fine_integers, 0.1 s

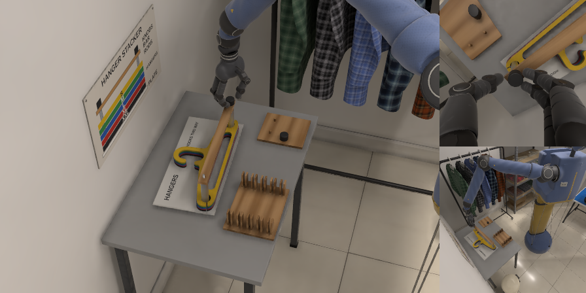R 31 -1068 948, -1 1 -100, 99 -13 -1, 36, tips 0 -30 176, 15 29 178, -15 28 178. Base. Camera 1211 302 2504, -45 -55 -71, -75 66 -3
3132,-106844,94770,-23552,-20577,38,3642,0,-3027,17646,1517,2897,17827,-1517,2833,17827,0,0,0

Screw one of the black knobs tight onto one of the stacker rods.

3263,-107042,94824,-17976,-25703,44,3664,0,-3057,17639,1517,2879,17846,-1517,2851,17783,0,1,-2
